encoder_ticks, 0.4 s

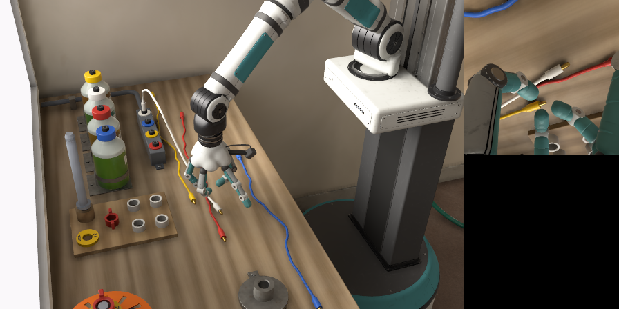R joints -22 42 88 0 50 8, 620 224 57, 0 0 -100, 97 24 0, 24, tips 0 -20 133, 113 -36 129, 12 17 132, -12 16 133, -111 -36 131. Torso joints 640. Base. Camera 909 1335 998, -24 -77 -59, -95 30 0
1802,2531,3045,2048,2616,2136,24,0,-20,133,113,-36,129,12,17,132,-12,16,133,-111,-36,131,640,0,0,2048

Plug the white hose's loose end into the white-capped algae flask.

1798,2542,3043,2050,2607,2140,25,0,-20,132,114,-37,128,12,17,133,-11,15,132,-113,-37,128,640,0,0,2048
